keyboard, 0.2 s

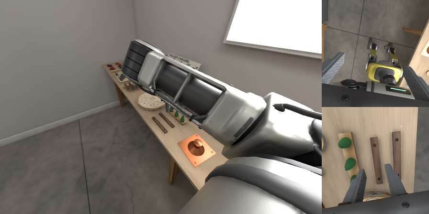R 57 424 490, 0 100 0, -76 0 -65, 36. L -277 -41 45, 0 100 0, 82 0 57, 110. Base. Head -35 40. Camera 1373, 0 64 77, 100 0 0

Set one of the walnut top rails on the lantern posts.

R> a3 f29 e4
